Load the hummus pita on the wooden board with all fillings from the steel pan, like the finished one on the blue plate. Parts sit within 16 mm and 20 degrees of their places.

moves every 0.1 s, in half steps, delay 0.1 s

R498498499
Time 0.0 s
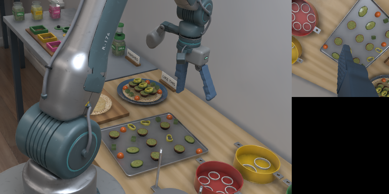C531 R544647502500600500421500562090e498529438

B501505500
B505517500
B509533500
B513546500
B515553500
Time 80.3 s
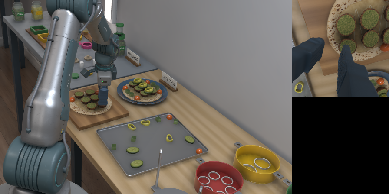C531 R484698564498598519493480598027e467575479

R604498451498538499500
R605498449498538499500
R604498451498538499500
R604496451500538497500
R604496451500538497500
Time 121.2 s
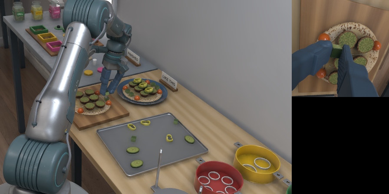C531 R478700581482598488416479450015e470600505

R489514544
R493508522503498500500
hold
hold
hold
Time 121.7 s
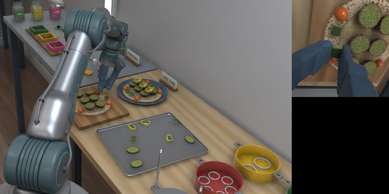C531 R475703590482598489417479448015e469606510

hold
hold
R501496498
hold
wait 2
R498508496500502500500
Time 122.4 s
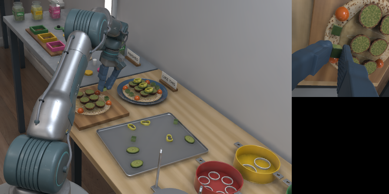C531 R476703590482598489417479448015e470606510

R494522495500504500500
R494532495
R497530498
R500524497
R501514496
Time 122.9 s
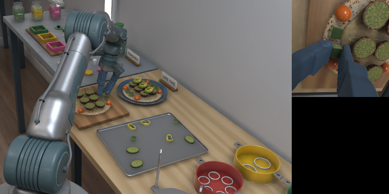C531 R475710590482598489417479449015e469608511

R501506496
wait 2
R501496498
hold
R500496497500500500510
R500496497500500500509
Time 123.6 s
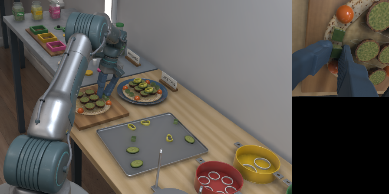C531 R475711590482598489417479449015e470609511

hold
hold
hold
hold
R500494497
R498490496
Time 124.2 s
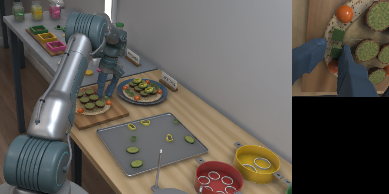C531 R475711590482598489417479449024e469609511

R498474496
R499452494
R506442495500508500500
R516450492500520500500
R534466488500536500500
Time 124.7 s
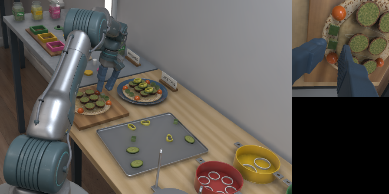C531 R476701589482598490414479454024e470604508

R556476479500552500500
R571484475500564500500
R579492471500568500500
R579496471501566498500
R580498470501566498500
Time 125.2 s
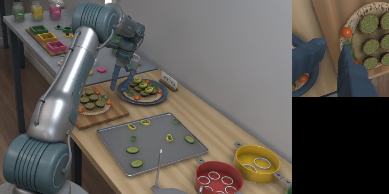C531 R493698584479598500402479504024e478597501

R582496471501566498500
R583498472500566500500
R583498472500566500500
R582498471498566499500
R582496471500566497500
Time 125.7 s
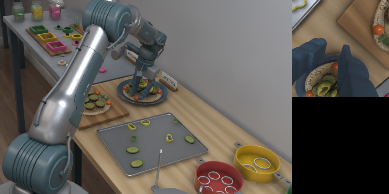C531 R514698577483598512421479558024e487592493

R582496471500566497500
R582496471501566498500
R582498471500566500500
R583504469500566500500
R583514469500566497500
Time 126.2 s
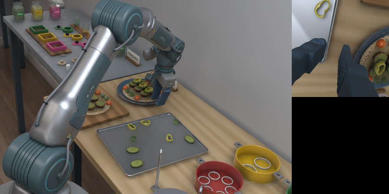C531 R535699570492598519467479592024e494590487

R576528472500566497500
R565540476498562499500
R552542481498552499500
R535536486500536497500
R516520492501520498500
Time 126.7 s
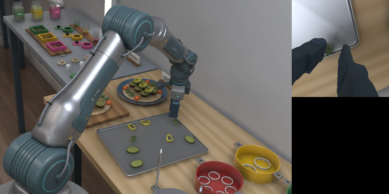C531 R550708565502598520514480597024e500594487

R504508495501508498500
hold
hold
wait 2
R498498499
R497498500
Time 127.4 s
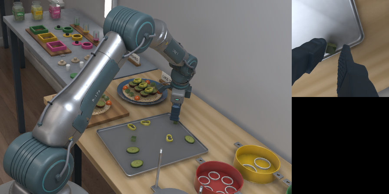C531 R551709565504598520517480596024e500594487

hold
hold
hold
R498508496
R498520493
R499524494
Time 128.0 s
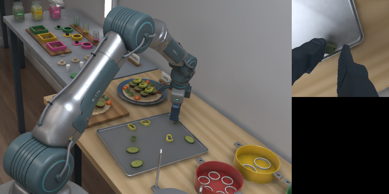C531 R551711565503598520517480596024e500595488

R501518496
R497510490
R496504482
R496498479
R496496482
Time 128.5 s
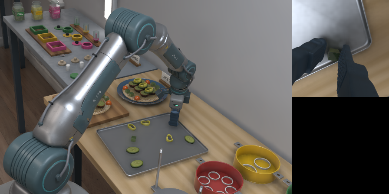C531 R550715562503598520517480596024e501595487

R495496484
R496496485
R498498483
R498498483
hold
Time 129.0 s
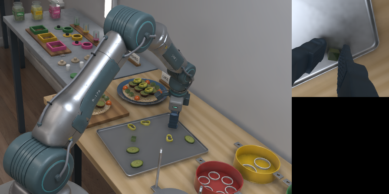C531 R550714559504598520517480596024e500593485

hold
R499500502
R498504503
R499508502
R500508500
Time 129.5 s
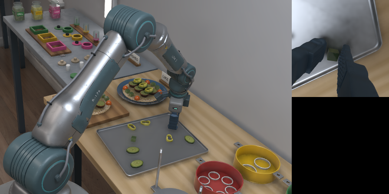C531 R549715558503598520517480596024e501594486

hold
R498500499
hold
hold
R500498497500500500490
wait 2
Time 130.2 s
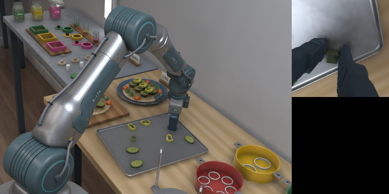C531 R550716558503598520517480596024e501594486

hold
hold
hold
R498494499500500500497
R498488499
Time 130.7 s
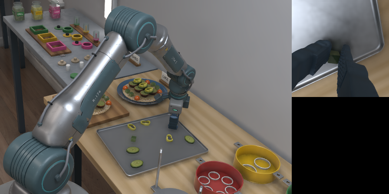C531 R550716558503598520517480596016e501594486

R498478499
R498466499
R492450501500498500500
R478430503500494500500
R452426504500488500500
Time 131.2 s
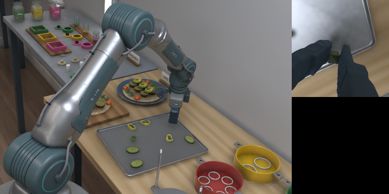C531 R548707559503598520516480597016e498589483

R422440507500482500500
R399464512500480500500
R392482514499478502500
R389492515499478502500
R390498513499478502500
